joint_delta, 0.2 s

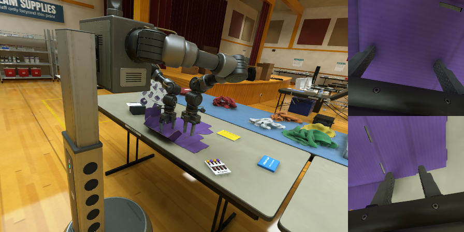R joints 84 26 -119 113 -61 -16 -9, 415 -188 884, 0 2 -100, 5 -100 -2, 44. L joints 69 2 -108 82 -69 -18 83, 437 25 815, 0 0 -100, 100 5 0, 106. Torso joints 844. Base. Camera -331 -813 1319, 66 67 -33, 74 -67 11

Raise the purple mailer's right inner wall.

R477555476433565514375500 L489497492479516498481500 B500500500
